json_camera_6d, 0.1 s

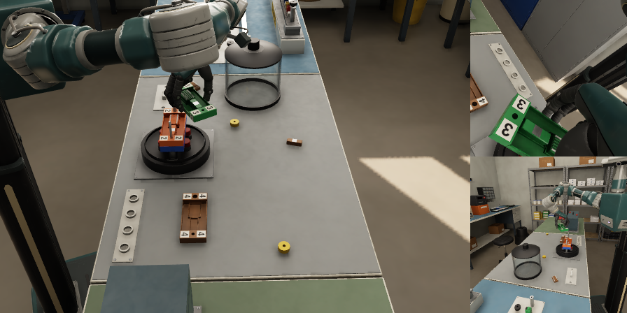R -99 -129 1132, 1 77 64, -87 32 -38, 52, tips 15 12 124, 24 79 125, 7 79 125, -10 43 56, -22 42 51. Base. Camera 832, 0 -76 -65
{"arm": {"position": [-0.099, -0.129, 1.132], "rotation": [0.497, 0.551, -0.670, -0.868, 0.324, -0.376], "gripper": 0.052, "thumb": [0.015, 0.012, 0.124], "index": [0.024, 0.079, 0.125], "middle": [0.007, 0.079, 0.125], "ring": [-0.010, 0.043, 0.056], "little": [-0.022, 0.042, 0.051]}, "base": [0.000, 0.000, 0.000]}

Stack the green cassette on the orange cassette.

{"arm": {"position": [-0.133, -0.142, 1.152], "rotation": [0.227, 0.629, -0.744, -0.974, 0.149, -0.171], "gripper": 0.038, "thumb": [0.017, 0.035, 0.120], "index": [0.023, 0.067, 0.124], "middle": [0.006, 0.068, 0.123], "ring": [-0.010, 0.043, 0.056], "little": [-0.022, 0.042, 0.051]}, "base": [0.000, 0.000, 0.000]}
